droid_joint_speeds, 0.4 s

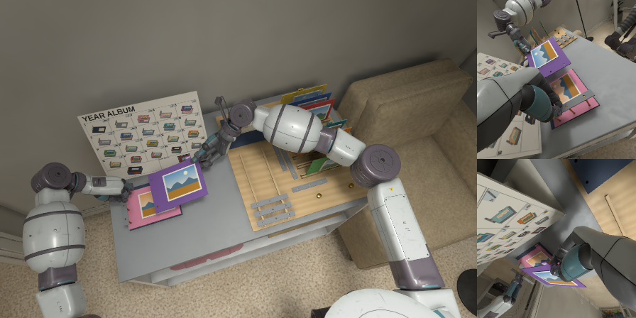R joints 133 8 -91 65 133 -70 117, 797 292 147, -39 91 -16, 3 -16 -99, 0, tips 22 49 153, 31 66 154, 6 67 154. L joints 130 69 -85 66 126 -94 -84, 736 585 87, -1 -2 -100, -10 99 -2, 0, tips 21 -48 153, 29 -64 154, 6 -70 155. Torso joints 240. Base. Camera 320 239 1080, 43 -9 -90, -22 -98 0

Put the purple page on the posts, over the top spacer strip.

[0.01, -0.02, 0.00, -0.04, 0.01, -0.02, -0.01, 1.00, 0.000, 0.000, 0.000, 0.000, 0.000, 0.000, 0.000, 0.000, 0.000, -0.02, -0.01, -0.15, -0.04, 0.06, 0.11, -0.11, 1.00, 0.000, 0.000, 0.000, 0.000, 0.000, 0.000, 0.000, 0.000, 0.000, -0.011, 0.000, 0.000, 0.000]
